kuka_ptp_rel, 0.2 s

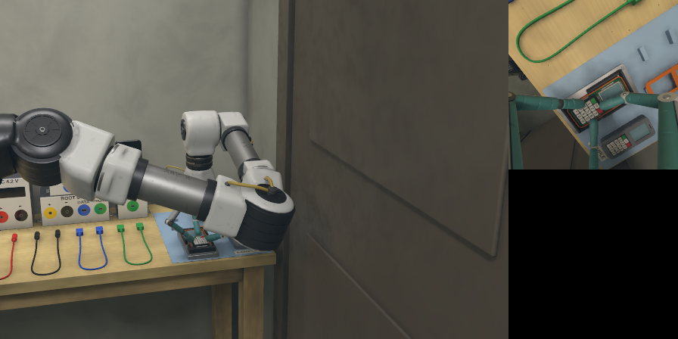R joints -36 63 55 114 -105 100 -118, 340 -519 805, 9 0 -100, 48 -88 4, 30, tips 0 -23 167, 16 9 166, -20 13 168. Torso joints 249. Base. Camera -1049 -265 1407, 92 -26 -28, -27 -96 1

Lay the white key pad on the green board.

GRIP(26.7)
SET_thumb({thumb_x 0.0, thumb_y -2.3, thumb_z 1.7})
SET_middle({middle_x -1.9, middle_y 4.0, middle_z 1.6})
